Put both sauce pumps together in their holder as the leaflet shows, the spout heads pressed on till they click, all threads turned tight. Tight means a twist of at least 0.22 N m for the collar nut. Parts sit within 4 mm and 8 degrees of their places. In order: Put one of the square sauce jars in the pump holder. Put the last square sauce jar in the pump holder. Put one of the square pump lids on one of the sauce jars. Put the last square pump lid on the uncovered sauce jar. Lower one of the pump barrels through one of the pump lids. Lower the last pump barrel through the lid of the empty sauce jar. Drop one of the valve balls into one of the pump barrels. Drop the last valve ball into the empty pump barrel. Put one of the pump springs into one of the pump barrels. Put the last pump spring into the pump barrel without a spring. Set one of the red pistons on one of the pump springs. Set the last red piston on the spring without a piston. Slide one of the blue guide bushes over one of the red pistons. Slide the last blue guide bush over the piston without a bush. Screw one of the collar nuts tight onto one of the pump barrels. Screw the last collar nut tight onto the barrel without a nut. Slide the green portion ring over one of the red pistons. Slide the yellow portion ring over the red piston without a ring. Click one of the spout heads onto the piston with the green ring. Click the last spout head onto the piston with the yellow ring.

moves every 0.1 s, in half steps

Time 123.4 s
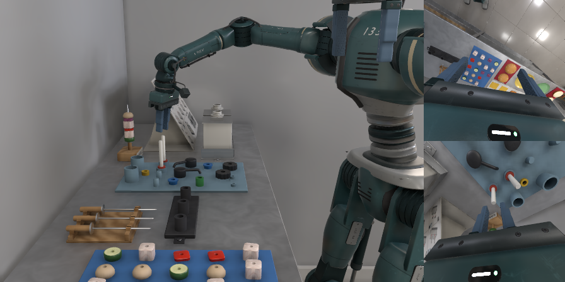C516 R457586583489599505459500409026e524510621 L557516422500600501528500404110e623491399

R500536500
R500536500499500501500
R500534500
R501528501
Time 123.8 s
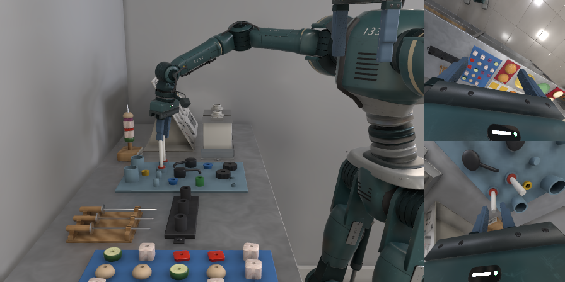C516 R457594583488599505459499409026e523513621 L557517422500600501528500404110e623491399

R500520500
R500512500
hold
hold
hold
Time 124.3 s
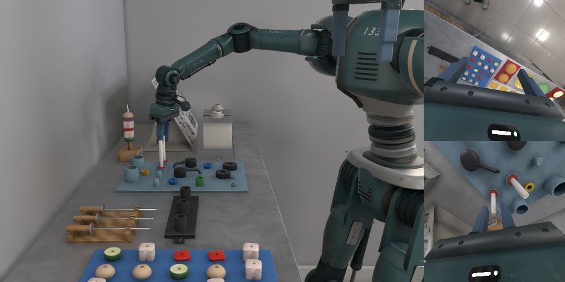C516 R457596583488599505459499409026e523515620 L557517422500600501528500404110e623491399

R500500500500500500482
hold
hold
hold
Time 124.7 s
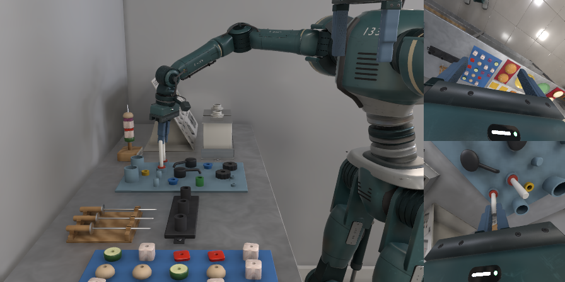C516 R457596583488599505459499409011e523515620 L557517422500600501528500404110e623491399

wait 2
R500492500
R500476500
R503460506
R509450516
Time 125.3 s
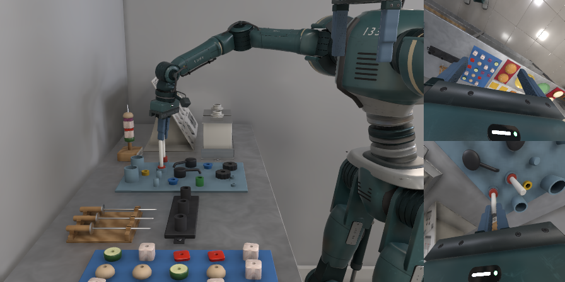C516 R457592584488599505459499409011e523513621 L557517422500600501528500404110e623491399

R520446533
R532442555
R539442572
R542444581
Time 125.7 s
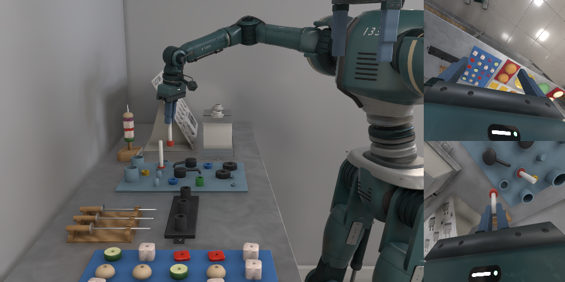C516 R462582592488599505459499409011e532509632 L557517421500600501528500404110e623491399

R542448584500500497500e560492559
R542450584
R542452584
R542452587
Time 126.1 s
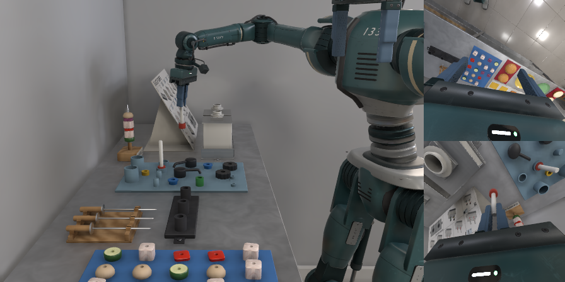C516 R472569612489599505459500409011e545509644 L557517421500600501528501404110e623491399

R542452587
R546452586
R549454583
R555454580
